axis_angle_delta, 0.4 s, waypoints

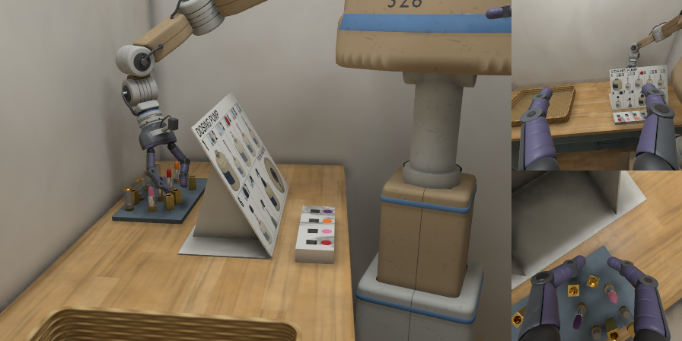R 234 -539 945, 15 46 -88, 95 -30 0, 31, tips 0 -24 146, 0 23 146. L 311 129 1329, 29 -95 -15, -96 -29 -3, 126, tips 0 75 146, 0 -74 147. Base. Camera 1201 169 1354, -85 -43 -30, -45 89 -1

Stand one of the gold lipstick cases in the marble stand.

right position: -0.8 -1.4 -0.8; rotation: -0.37 0.03 0.93 28.6; gripper: 3.1; thumb: 0.0 0.0 0.0; index: 0.0 0.0 0.0
left position: 0.0 0.0 0.0; rotation: -0.64 -0.75 -0.17 0.1
base: 0.0 0.0 0.0
